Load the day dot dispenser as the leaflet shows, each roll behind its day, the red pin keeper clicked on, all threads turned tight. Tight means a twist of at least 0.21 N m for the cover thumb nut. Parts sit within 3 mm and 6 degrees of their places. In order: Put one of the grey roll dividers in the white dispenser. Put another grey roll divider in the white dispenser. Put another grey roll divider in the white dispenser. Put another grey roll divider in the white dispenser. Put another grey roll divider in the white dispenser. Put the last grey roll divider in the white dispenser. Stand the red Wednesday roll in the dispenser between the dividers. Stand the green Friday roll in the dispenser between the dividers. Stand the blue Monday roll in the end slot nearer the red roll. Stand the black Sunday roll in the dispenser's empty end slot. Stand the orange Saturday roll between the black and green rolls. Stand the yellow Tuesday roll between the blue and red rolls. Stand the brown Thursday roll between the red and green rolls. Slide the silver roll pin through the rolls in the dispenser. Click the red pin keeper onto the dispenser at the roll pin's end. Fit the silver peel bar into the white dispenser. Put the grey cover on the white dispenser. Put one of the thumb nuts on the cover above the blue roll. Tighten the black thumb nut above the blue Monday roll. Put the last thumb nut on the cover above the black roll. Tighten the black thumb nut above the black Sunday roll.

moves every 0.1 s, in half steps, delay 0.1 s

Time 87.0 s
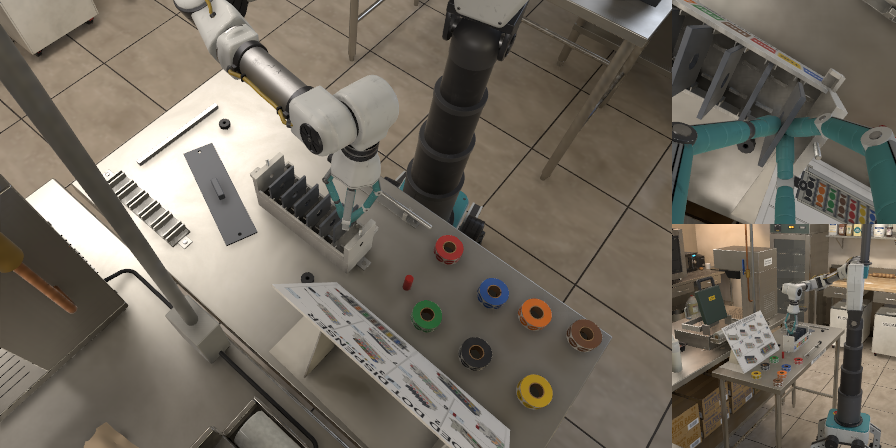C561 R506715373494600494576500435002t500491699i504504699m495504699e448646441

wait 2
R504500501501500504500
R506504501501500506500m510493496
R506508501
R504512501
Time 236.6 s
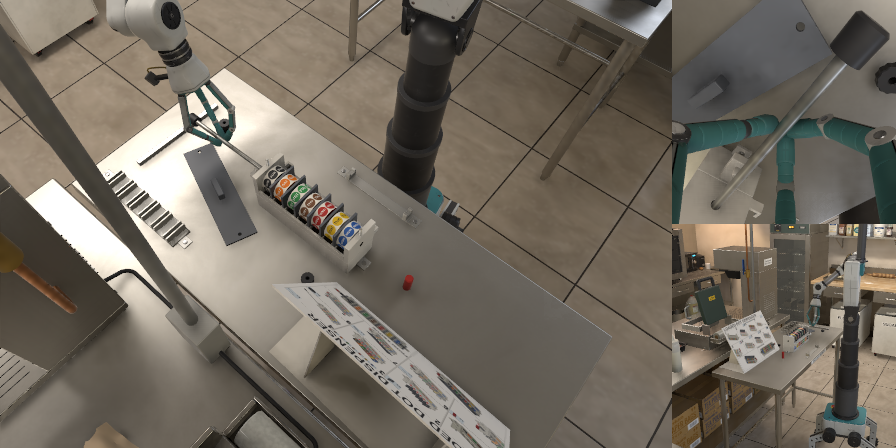C561 R438731432530592475560502580005t500488698i504505697m494505698e418611521

R498522500487500487500t500506498m505497498
hold
hold
Rt500507498i495495498m506496498
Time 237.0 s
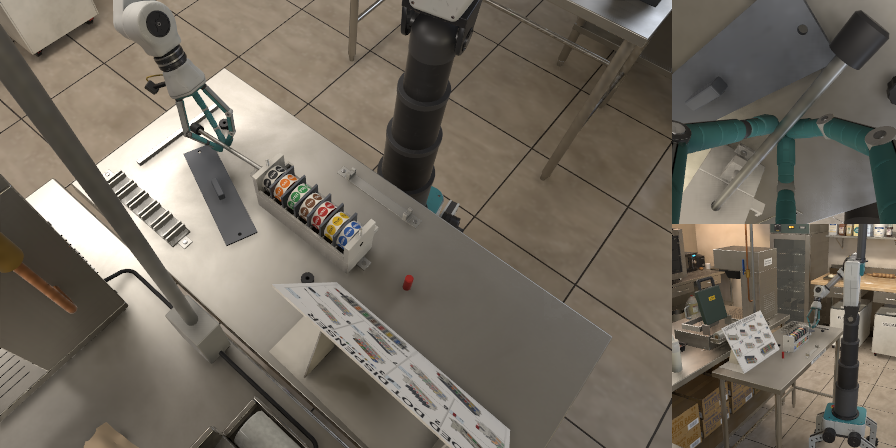C561 R437734432535589470560503580005t500488698i504505697m494506698e418612521

R504496501
R504498501t500505498i496497498m504497498
Rt500501499i499499499m501499499
Rt500499500i501500500m499500500
Rt500498500i501501500m499501500
Rt500498500i502501500m498501500
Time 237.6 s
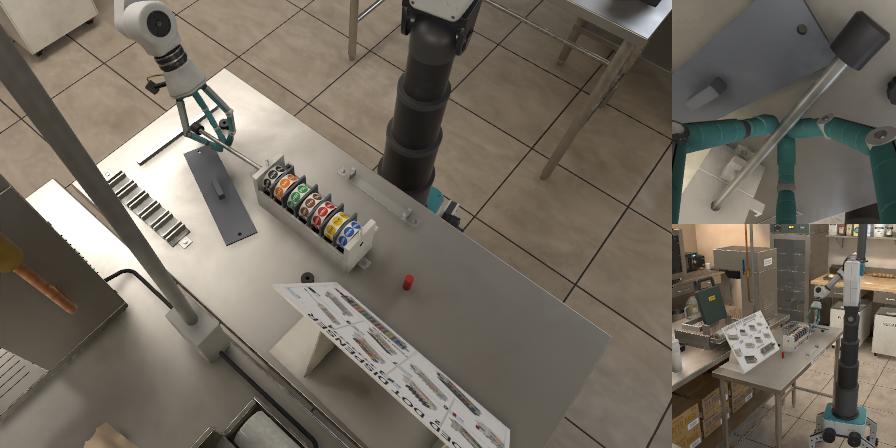C561 R437734432535589470560503580009t500486698i506506698m493507698e418612521

Rt500498500i502501500m497501500
Rt500494500i507503500m494503500
Rt500488501i514506501m488506501
Rt500489501i514506502m487506502
Ri510504501
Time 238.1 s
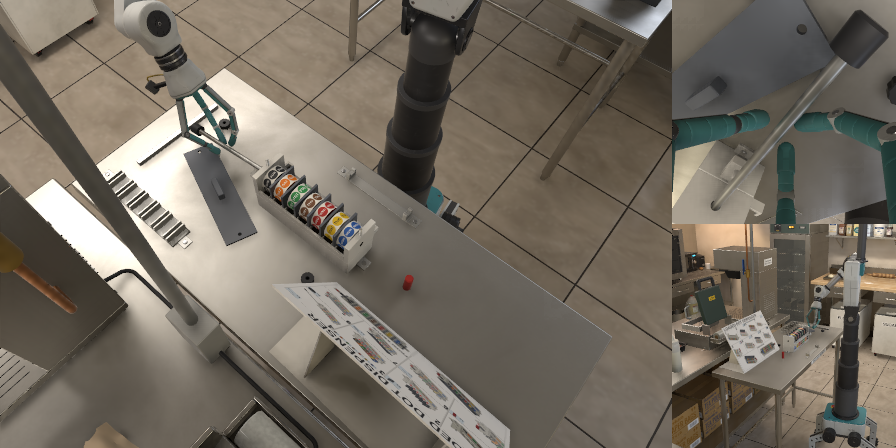C561 R437734432535589470560503580034t500475699i518512699m481512699e418612521

hold
Ri502501500m498500500
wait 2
R504494501i501500500
R499482504498498502500
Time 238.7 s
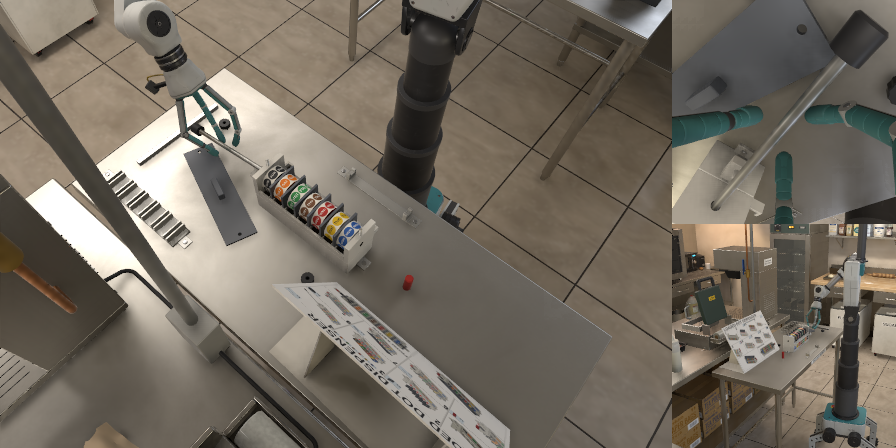C561 R437734432535589470560503580041t500473699i523513699m476513699e418612521

R490468510497492503500
R467470528489478505500
R441480548479464509500
R420492563474452510500
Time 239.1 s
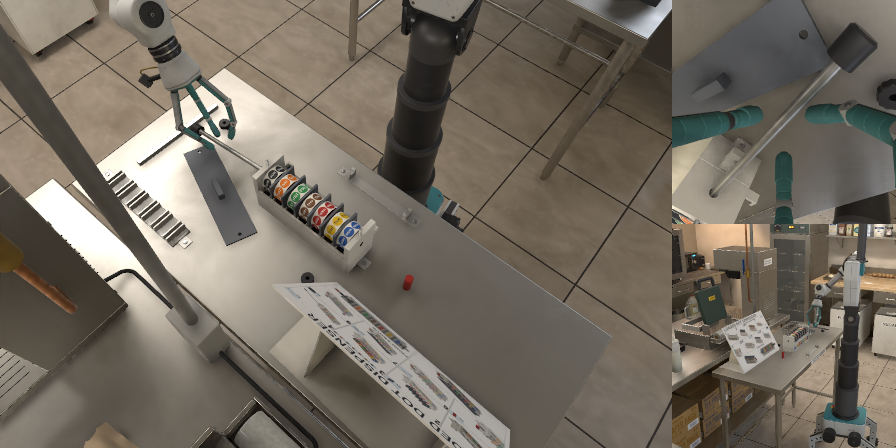C561 R432730436536588469551509586042t500473699i524513699m476513699e420607525

R415496568470450511500
R430502555476458510500
R453506537483472508500
R480506519491484504500
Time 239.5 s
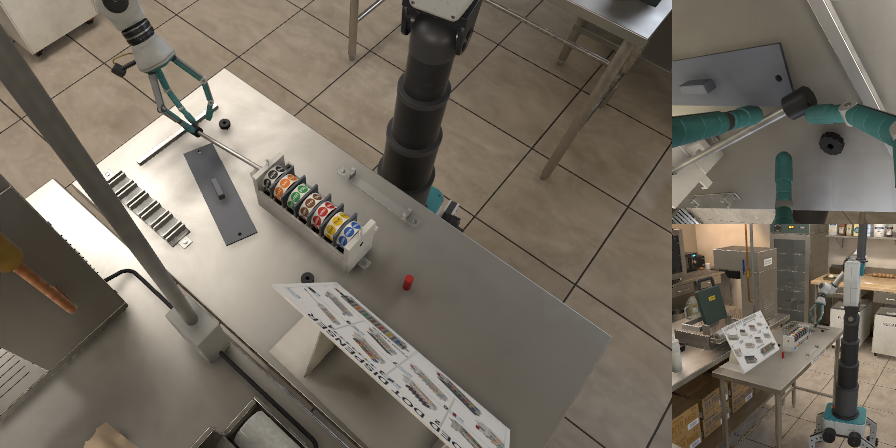C561 R420730446540585466527525593041t500473699i523513699m476513699e421604527

hold
hold
R502498500500500502500
hold
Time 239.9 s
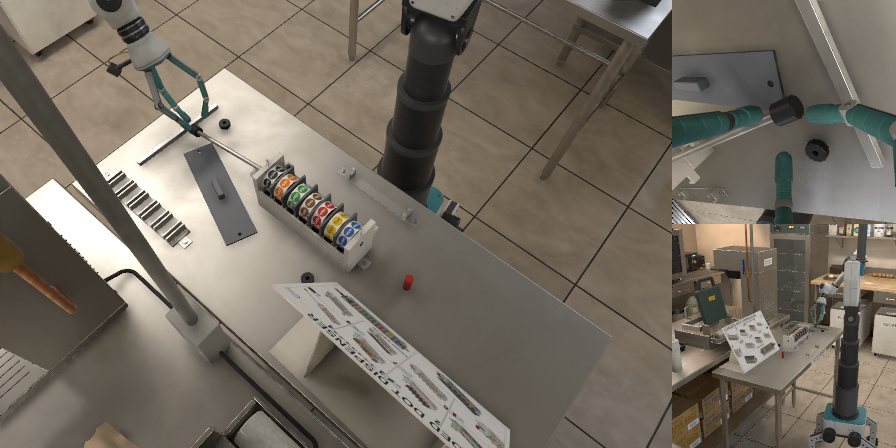C561 R419731447540585465524527593041t500473699i523513699m476513699e421605527

hold
R502510491500498500500
R501524485500494500500
R501536485
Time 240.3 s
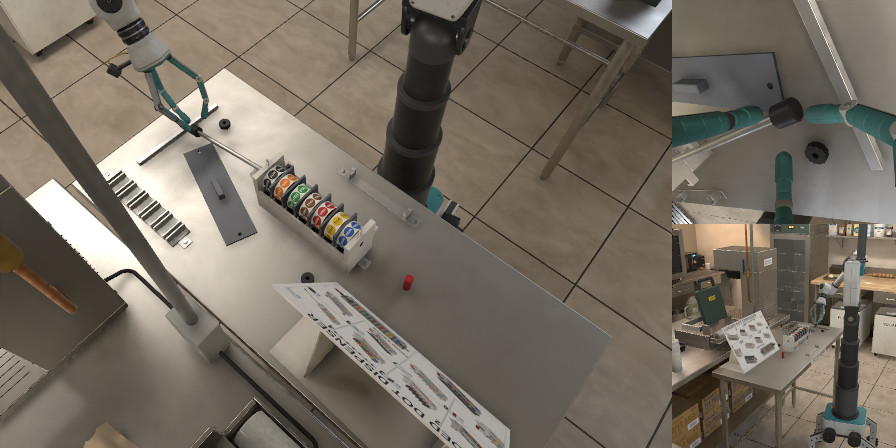C561 R418733446540585466523527594041t500473699i523513699m476513699e420607526

R501538494
R502526500
R502512502
hold
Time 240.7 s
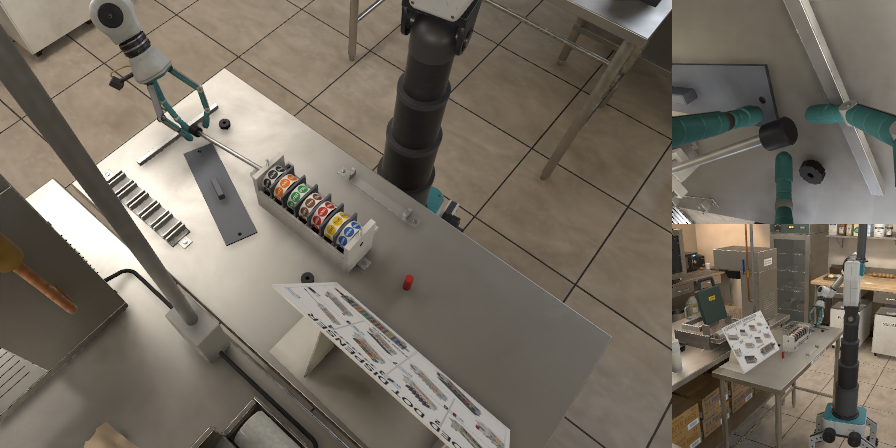C561 R418738445541585467521527594041t500473699i523513699m476513699e419611523

hold
hold
Rt500505500i496498500m504498500
hold
Rt500505500m504498500
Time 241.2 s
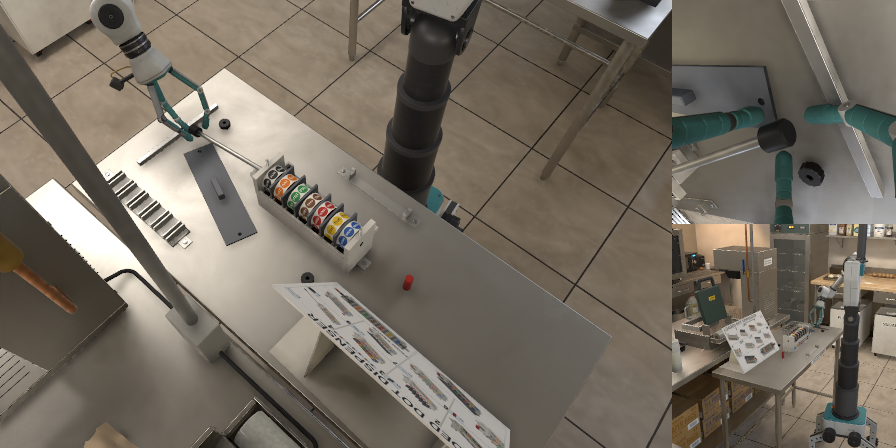C561 R418738445541585467521527594034t500477699i521512699m479512699e419611523

Rt500504500i496498500m504498500
Rm504498500
Rt500501500i499500500m501499500
Rt500505498i495497498m506496498
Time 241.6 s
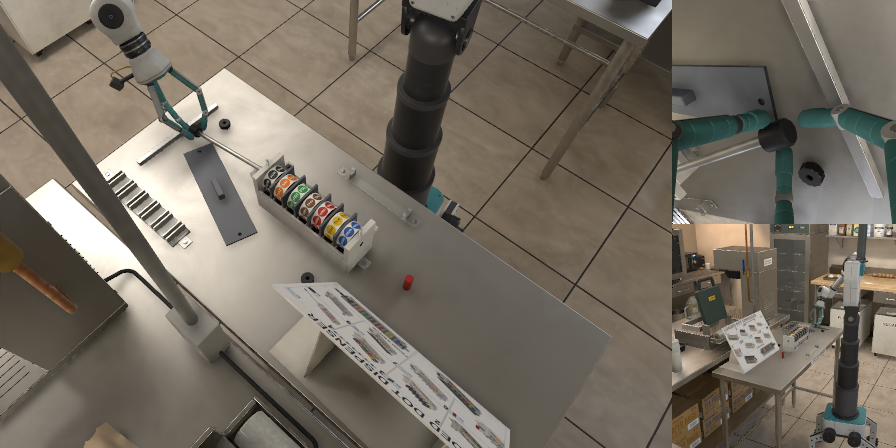C561 R418738445541585467521527594027t500480700i517510699m482510700e419611523

R504498501t500509497i490494497m511493496
Rt500511497i488493496m513492495
hold
Rt500509498i495497499m511492496
Rt500506498i498498499m508493497
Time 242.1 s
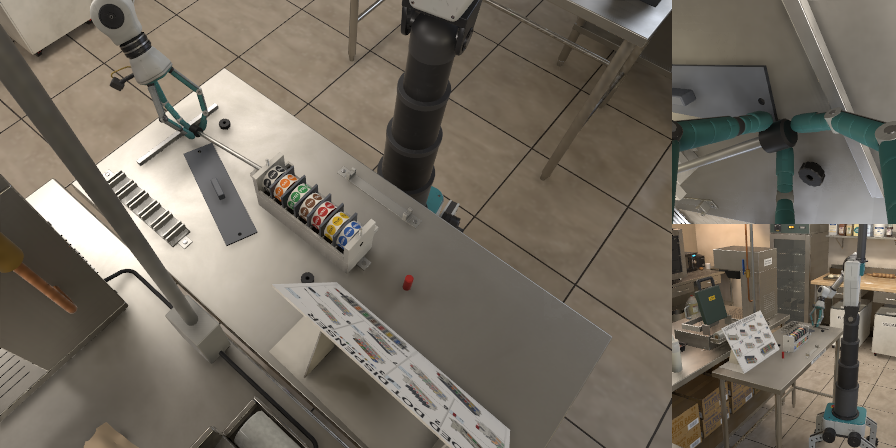C561 R418738445541585467521527594021t500482699i512507697m484510699e419611523

hold
Rt500506499i498499500m507493498
hold
Ri497498499m508493497
R505486503503502503500t500506498i498499499m507494497
R506470507508504508500t500504499i500500499m504495498
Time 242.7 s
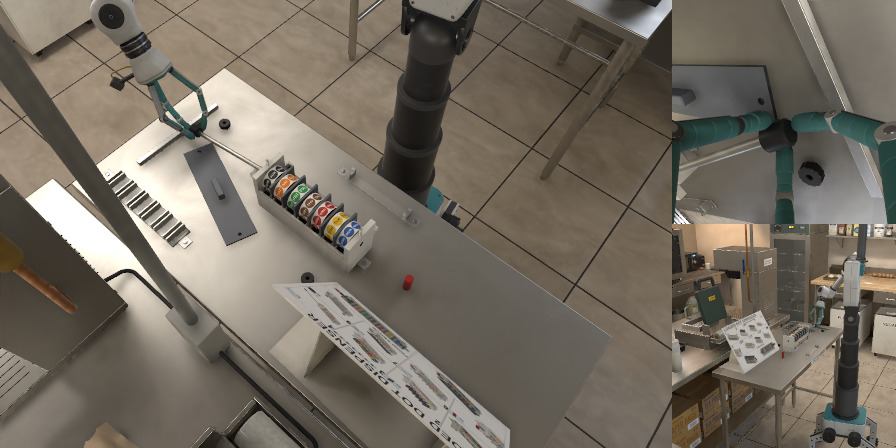C561 R418738445540585467522526594021t500482699i512507698m484510699e419610524

R510454506511504514500t500503499i501501500m503495499
R513444503514504517500
R519448494514502517500
R527458482511500514500t500504499i499499500m505494498
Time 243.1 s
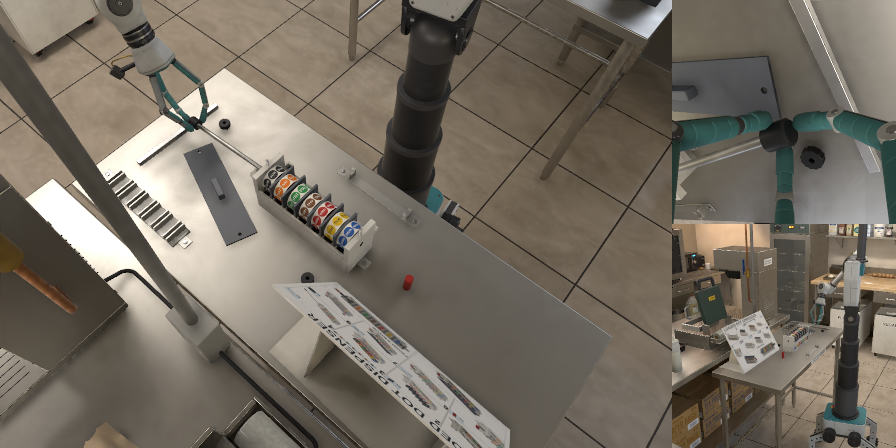C561 R419731446531591473522521595023t500482699i513508698m483510700e421603527

R540472468t500505499i498498500m506494498
R552482459503500503500t500506498i497498499m507493497
R561490453
R567494450t500505499i499500500m505494498
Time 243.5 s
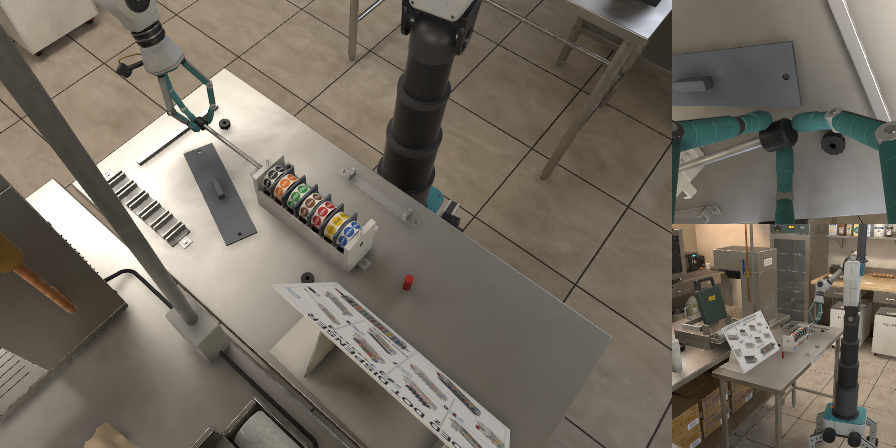C561 R426727440528593475521519596021t500482699i512507698m484510699e420604526

R566496448t500504499
R566494448t500505499
R562494449t500504499m504494498
R558494456i500501500
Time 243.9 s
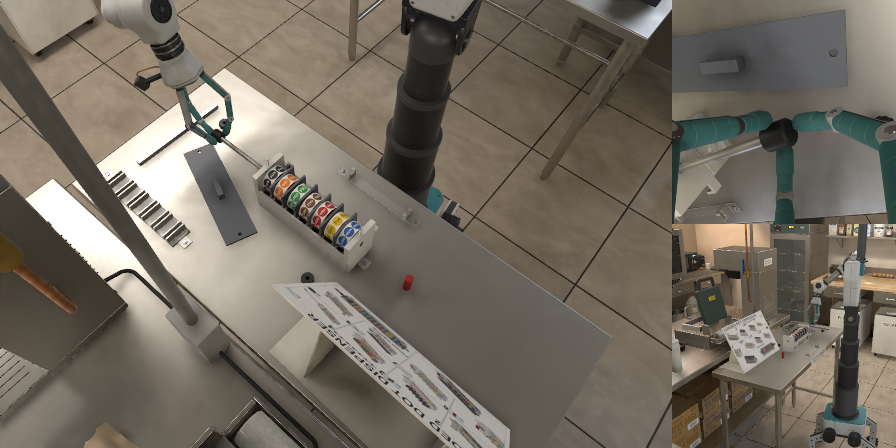C561 R437727430528593475521519596022t500482699i512507698m484510699e418609522

R546496467t500503499i501501500m503495498
R527496482m503495499
Ri501500500
Rt500506499i498498500m506494498
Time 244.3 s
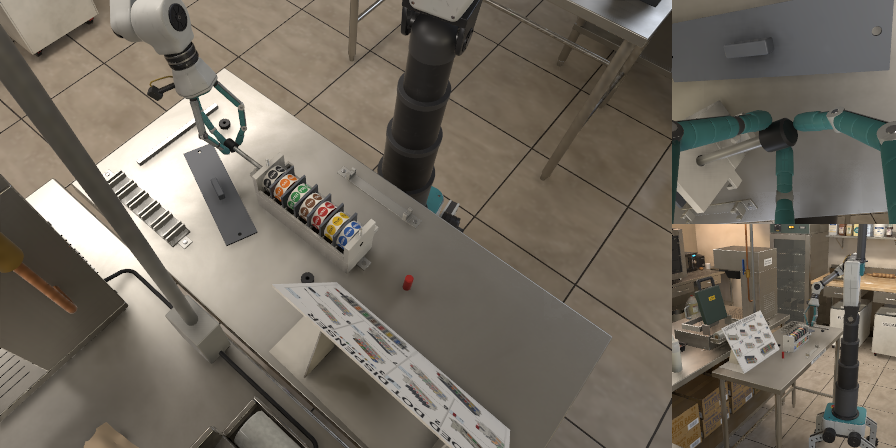C561 R442727426528593476521519596023t500482699i513508698m483510700e417612519

Ri497497499m507493497
Ri497498499m506493497
R508498498t500503499i500501500m504494498
R515498495i502502501m502495499
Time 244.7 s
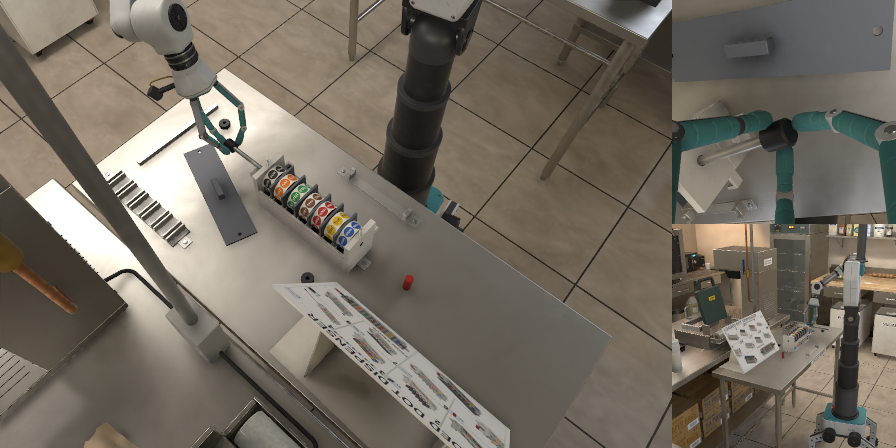C561 R442727426528593475521519596022t500482700i512507698m484510699e417613519

R524496486t500502499i503502501m502496499
R529496481500502500500m502497499
R534496476
R535496474t500504499i499499499m504496498
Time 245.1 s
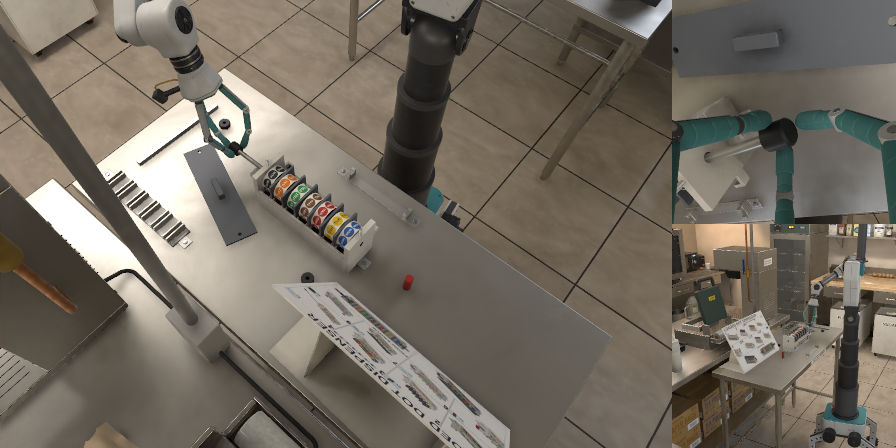C561 R446727423528593475522519596025t500482699i515509699m483511700e417615517

R537496471t500505499i496497499m506494498
R539496471t500506498i495497498m507493497
R539498471t500506498i496497499
R539498473t500505499i498499500m505493498
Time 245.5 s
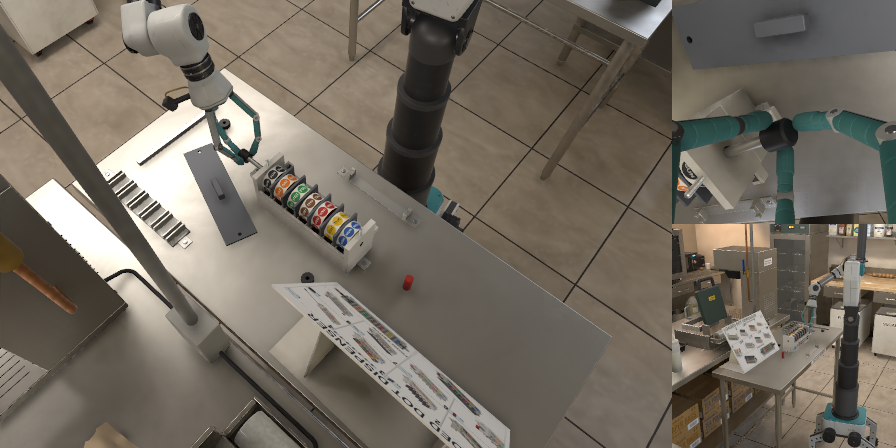C561 R452727418528593475522519596021t500482699i512507698m484511699e416619513

R530498479t500504499i499500500m504494498
R520496487
Rt500504499i501501500m503495499
Rt500503499i502501500m502495499
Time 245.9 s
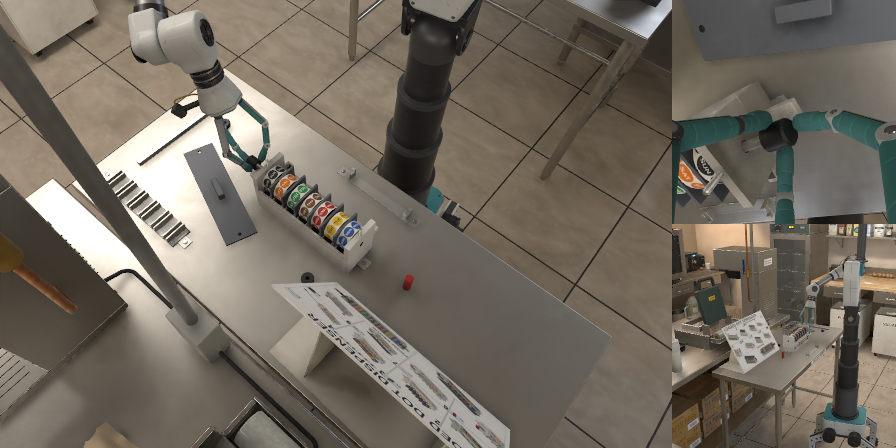C561 R456727415528593475522519596022t500482699i513508698m484510699e416622510

Rm502496499
hold
R504498501t500501499m501498499
Rt500500501i499500500m500499500
Rt500499500i501500500m499500500
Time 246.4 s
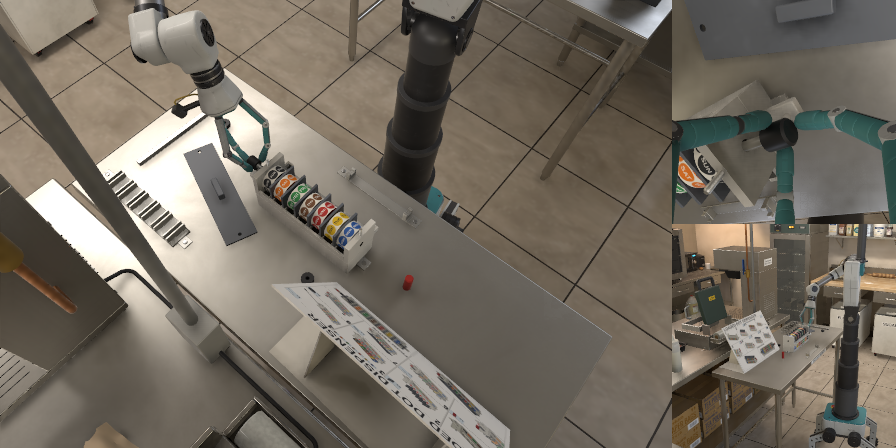C561 R456727415528593475522519596024t500481699i514509698m483511699e416622510

Rt500499500i501501500m498501500
Rt500498499i502501500m498501500
Rt500497500i503502500m497501500
Rt500496500i503502500
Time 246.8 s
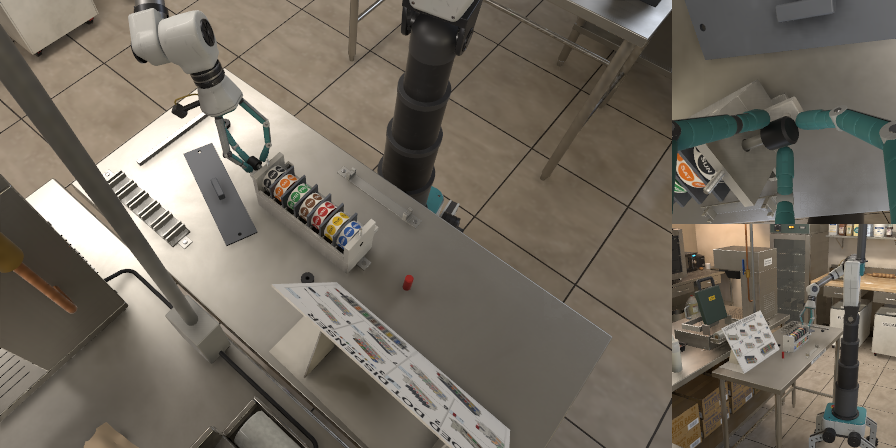C561 R456727415528593475522519596029t500479699i516510698m481512700e416622510

Ri504502501
Rm499500500
Ri502501501
hold
R502498502i501500500
R502494502
R500488502i501500500
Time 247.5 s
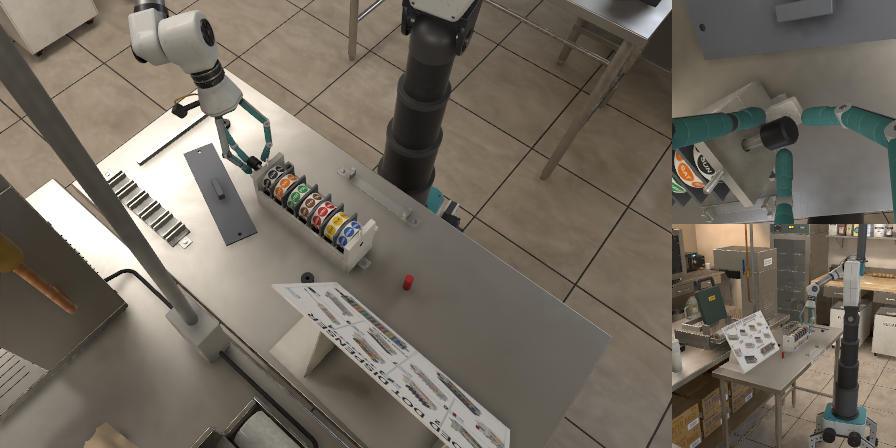C561 R456727415528593475522519596035t500476699i520512699m479512700e416621511

R500482502
R501478504
R503480503
hold
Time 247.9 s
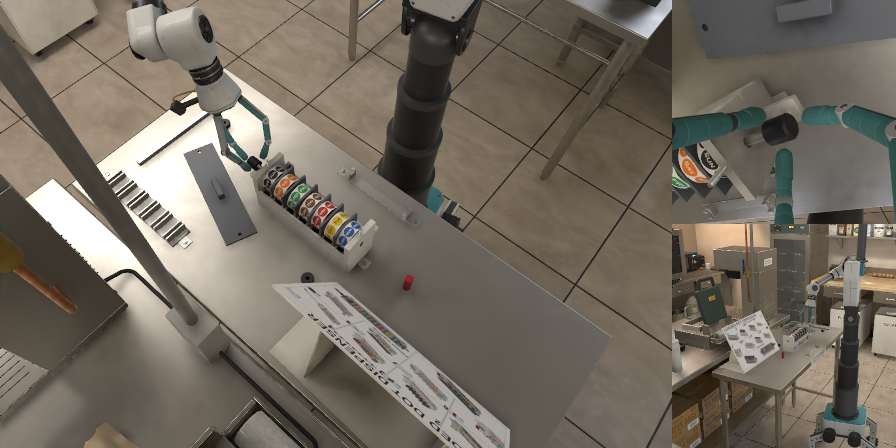C561 R455724415528593475522519596036t500476699i521512699m479512700e416620512

R502494500
hold
hold
hold
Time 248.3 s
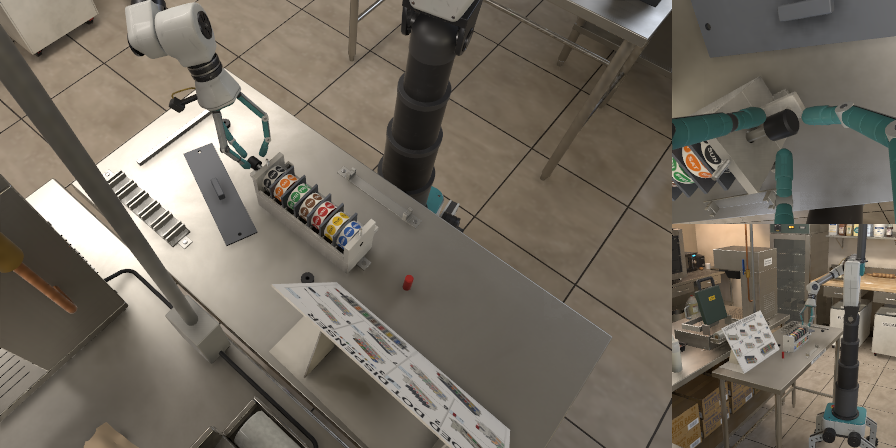C561 R455723415528593475522519596036t500476699i521512699m479512700e416620512

Rt500505500i495498500m505497500
Rt500511500i491495500m509494500
Rt500503499i495497499m505497499
Rt500501500i500499500m501499500
Rt500503500i498499500m502499500
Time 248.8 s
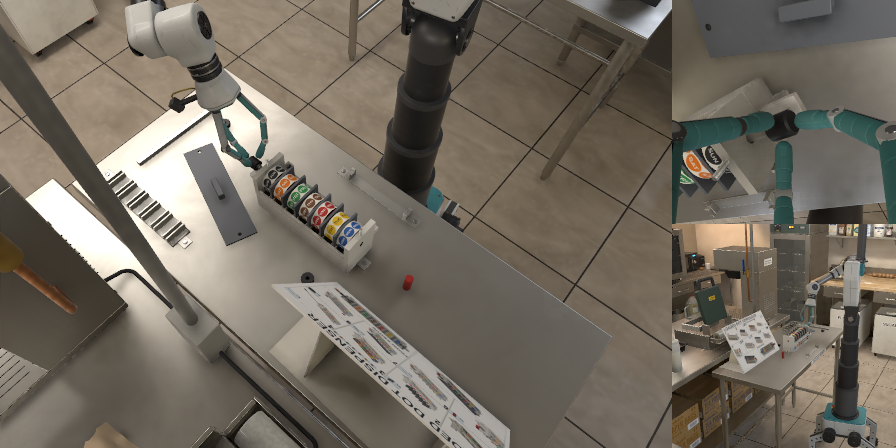C561 R455723415528593475522519596021t500483699i514508699m486508699e416620512

Rt500505500i495497499m506497499
Rt500501500i499500500m502499500
Rt500501500i499500500m501499500
R503498503496492501500t500505498i495497498m505497498
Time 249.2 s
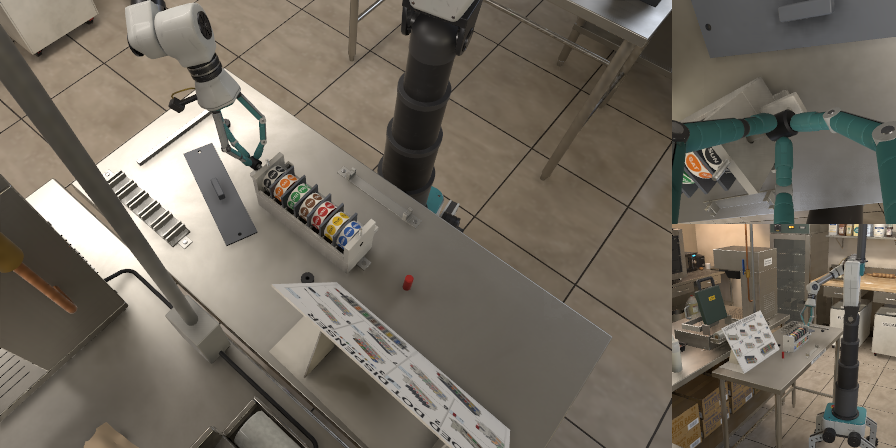C561 R455723415528593475522519596015t500485699i512507699m489506699e416620512

R501498506485480499500t500501500i499500500m501499500
R498498511477468499500t500503499i495497499m506497498
R497498513471462498500t500503499i495497498m506497498
R497498513471460498500t500498501i502501501m497502501
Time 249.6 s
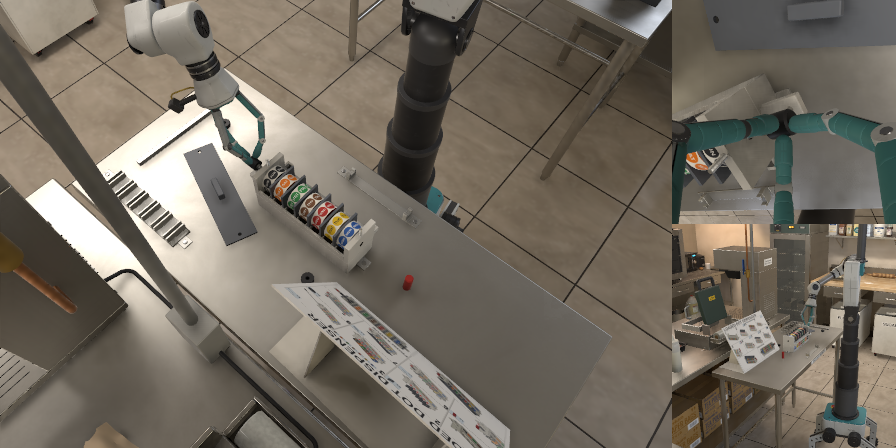C561 R455723416532590471510527596006t500489698i508505698m493504698e417617515

R498498511469460499500m494504502
R496498509471462498500
R498498509471464498500m498501501
R497498507477470499500
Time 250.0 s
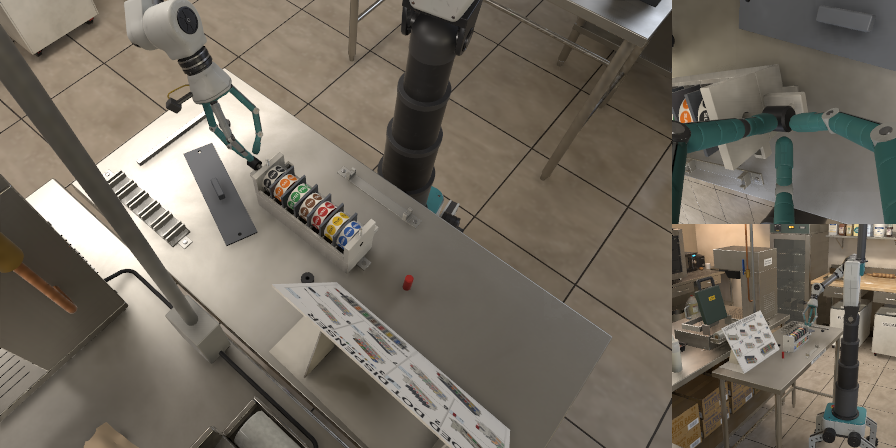C561 R455723417540584464488544589014t500486699i511506699m489507699e418615519

hold
hold
hold
hold
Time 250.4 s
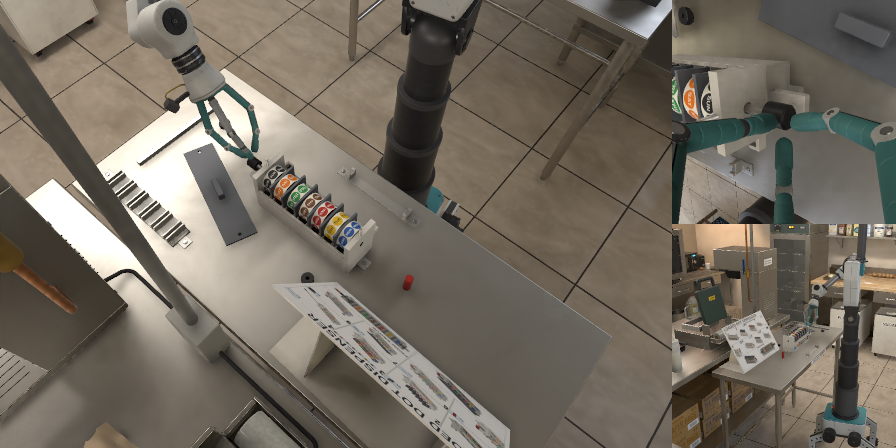C561 R454723418544581462479551584014t500486699i511506699m488507700e418614520

R510500498
R513504495498500498500
R513506495
R509506496
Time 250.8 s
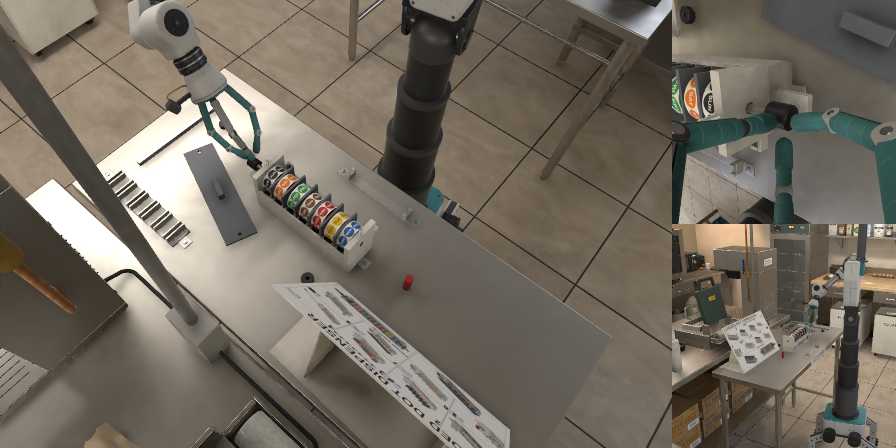C561 R455724417545581461479551583014t500486699i511506699m488507700e418615519

R509504496
R511502495
R515502495
R515500493
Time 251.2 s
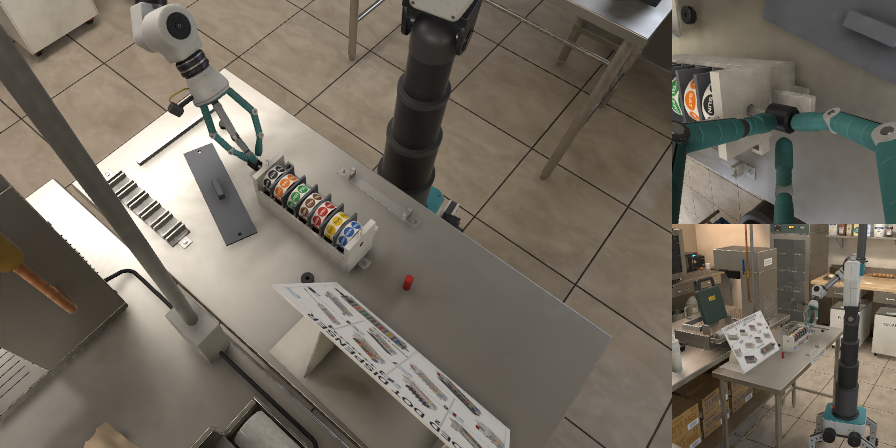C561 R456724417545581461479552583014t500486699i512507699m488507700e418616519

R513500493i500500501
Rt500501500
R506500499
Ri500499500
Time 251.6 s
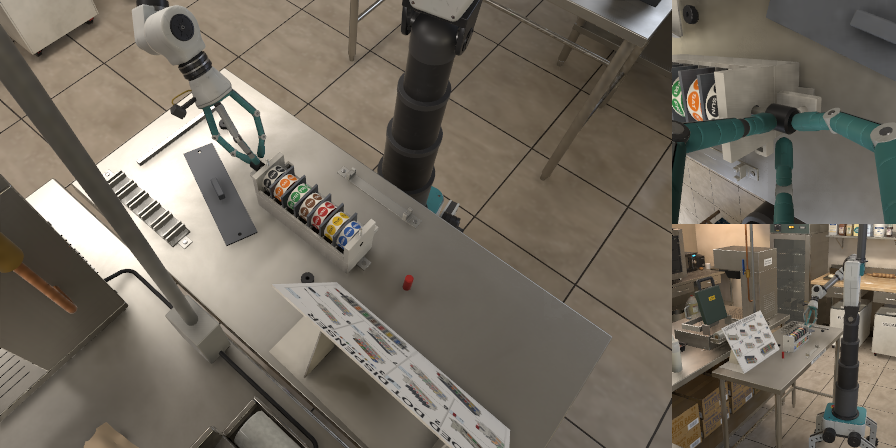C561 R457724416545580461479552583015t500486699i512508700m488507700e418617518

hold
hold
R508500498i499498499
R511500495
R513500493
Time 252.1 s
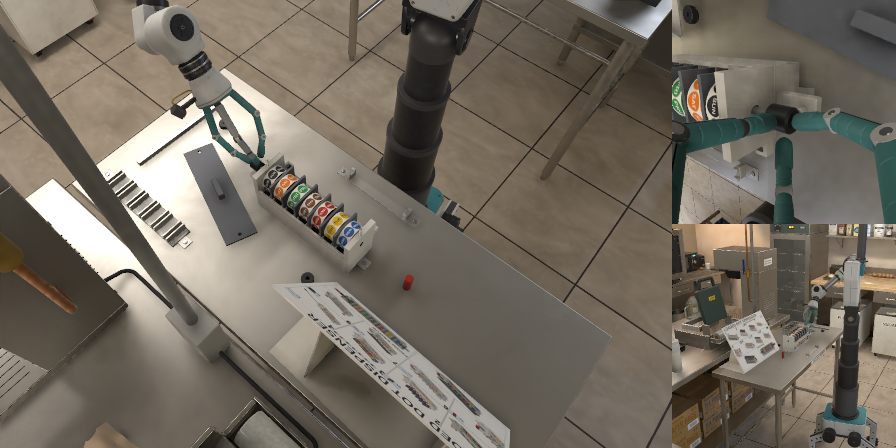C561 R458724416545580461479552583015t500486699i512507700m488507700e418617518

R513500493
R511500495
hold
Ri499497500
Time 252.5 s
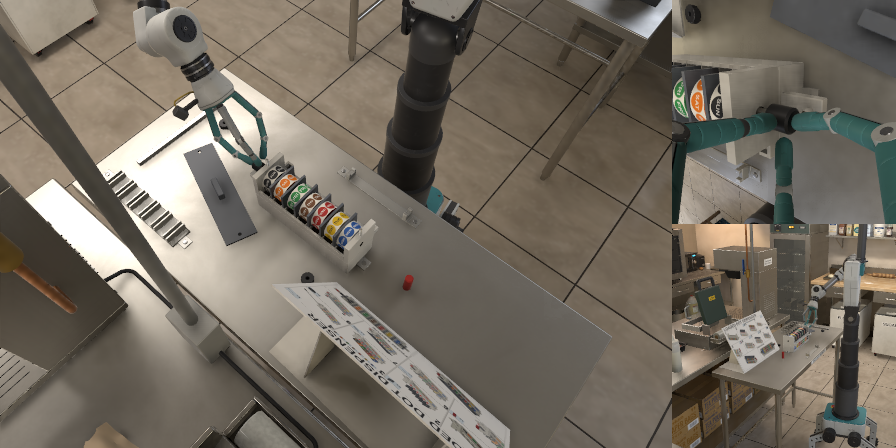C561 R459724415545580461480552583015t500486699i512507700m488507700e417618517

Rt500502501
hold
Rt500502500i499498499
Ri499498499
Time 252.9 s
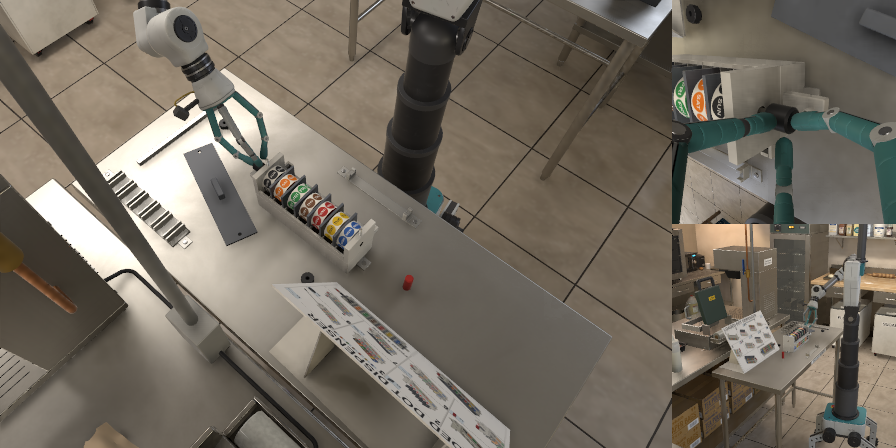C561 R459724415545580461480552583015t500486700i512507700m488507700e417618517

R506500499t500502499
R509498496
R515496493
R518496488i498498499
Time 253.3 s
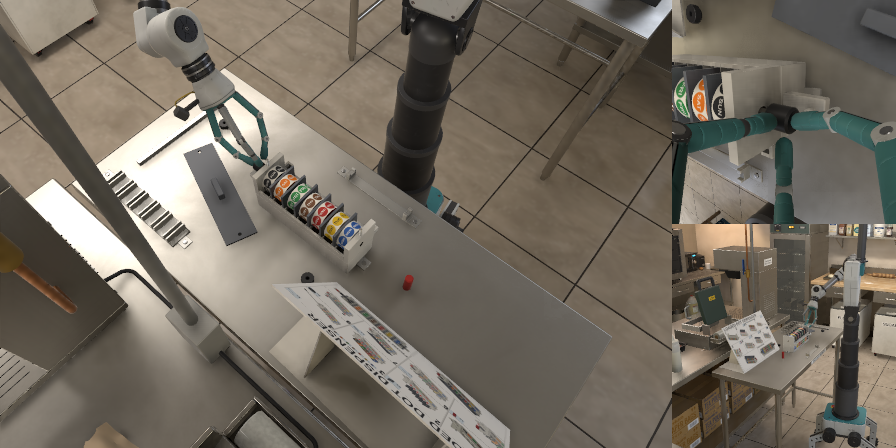C561 R460724414545580461479552583015t500486700i512507700m488507700e417618517

R520496487
R514496491
hold
hold
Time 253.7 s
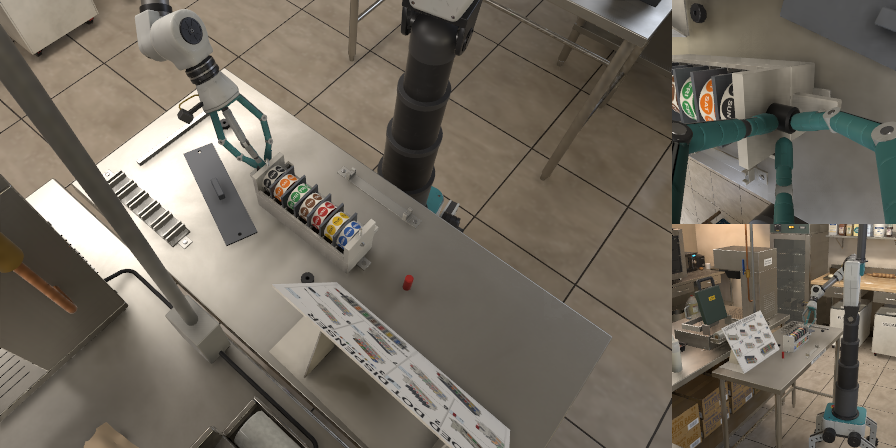C561 R461724412545581461479552583014t500488700i512507699m488507700e417620516

R506498499
hold
Rt500497500i500499500m498501500
R504496501t500494500i503500500m496503500
R500494502t500494500i504501500m496502500
R495488507
R492482510i502502500
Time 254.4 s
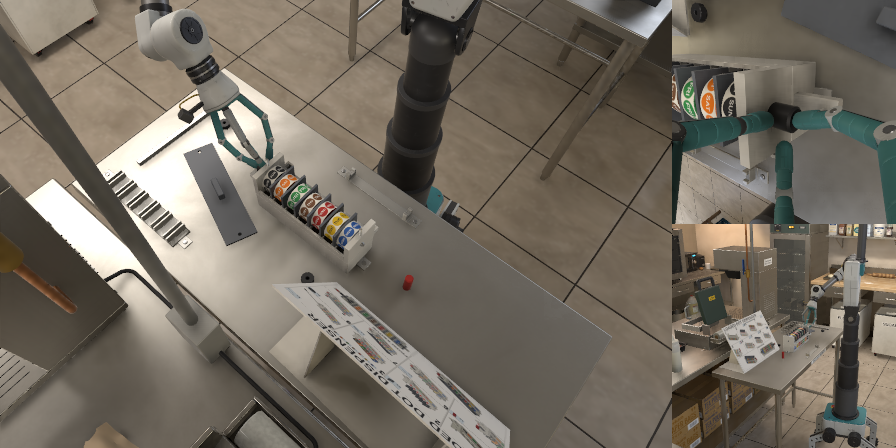C561 R461723413545581461479552583023t500482699i515508699m485509700e417619516

R494484510
Ri500501500
hold
hold
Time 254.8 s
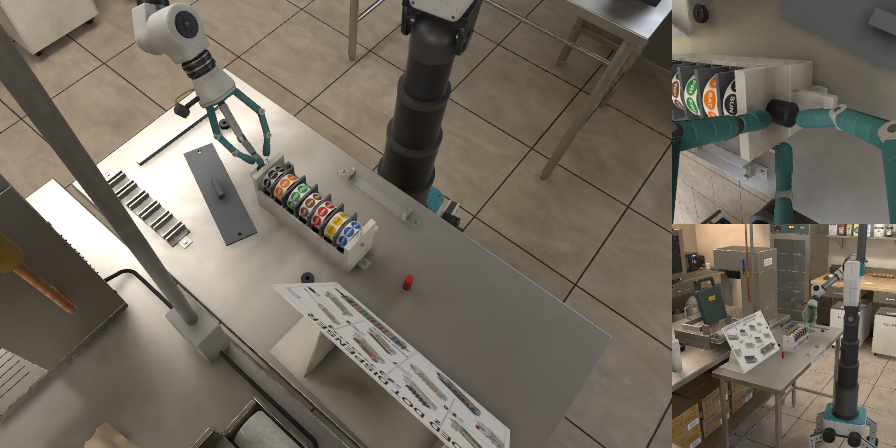C561 R460722414545581461479552583024t500481699i516509699m484509700e417617518

R504464499t500498500i502501500m498502500
R506430499
R514392491501494504500m498501500
R532378478500486508500
